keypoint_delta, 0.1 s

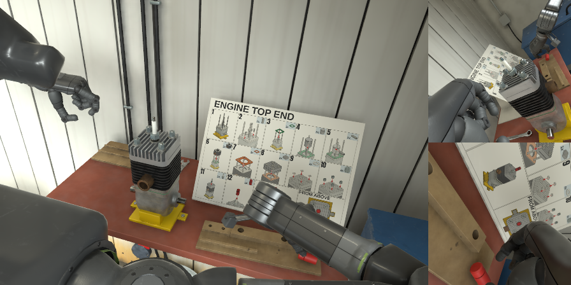R 236 576 512, 51 84 -18, 29 3 96, 19, tips 15 23 124, 15 71 126, 6 43 74, -10 40 66, -22 39 59. L -295 371 694, 37 93 0, -93 37 -2, 17, tips 17 -24 106, 17 -69 108, 6 -44 74, -10 -40 66, -21 -39 59. Base. Camera 633, 3 52 85, 100 -5 0

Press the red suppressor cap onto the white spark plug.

R500504504503496497507494486t500500500i500500500m500500501r500501500l500499500 L500500500t500500500i500500499m500500500l500500499 B500500500
